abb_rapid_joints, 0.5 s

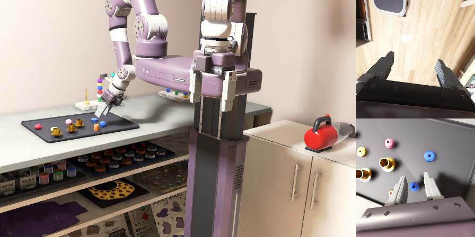R joints 94 32 70 103 162 54 -13, 99 -453 64, 22 -49 -85, -91 -40 0, 39. L joints 34 11 14 119 0 36 -34, 324 365 308, 0 0 -100, 0 100 0, 94. Torso joints 871. Base. Camera 1077 1025 534, -67 -69 -26, -72 69 5
T_ROB_R: MoveAbsJ [93.7,31.5,69.5,102.6,162.1,54.1,-13.0], vmax, fine, tool0;
T_ROB_R: g_MoveTo 38.7;
T_ROB_L: MoveAbsJ [33.7,11.0,13.9,118.7,-0.1,36.4,-33.7], vmax, fine, tool0;
T_ROB_L: g_MoveTo 94.0;
Set_torso [870.8];
Set_base [0.0,0.0,0.0];

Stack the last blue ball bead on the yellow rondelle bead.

T_ROB_R: MoveAbsJ [92.0,27.7,76.2,100.0,162.6,54.5,-12.2], vmax, fine, tool0;
T_ROB_L: MoveAbsJ [33.8,11.3,13.1,118.9,0.0,36.8,-33.8], vmax, fine, tool0;
Set_torso [869.0];
